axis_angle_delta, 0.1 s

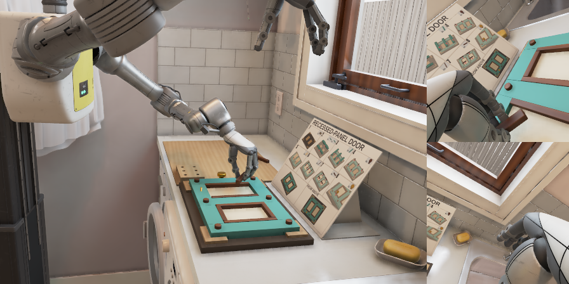R 626 -317 528, 0 0 -100, 99 -11 0, 104, tips 9 -10 133, 25 112 135, 7 113 135, -11 113 131. L 608 67 91, 5 -2 -100, -89 46 -5, 8, tips 16 -37 135, 25 -61 136, 7 -61 136, -11 -61 132. Base. Camera 423 -1147 560, 7 96 -28, 100 -6 5

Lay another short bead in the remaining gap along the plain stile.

right position: 0.0 0.0 0.0
left position: -0.7 -1.2 -1.1; rotation: -0.57 0.82 -0.07 0.2; gripper: 0.0; thumb: 0.2 -1.9 -0.7; index: -0.2 1.0 -0.4; middle: 0.0 0.4 -0.2; ring: 0.0 0.4 -0.2
base: 0.0 0.0 0.0
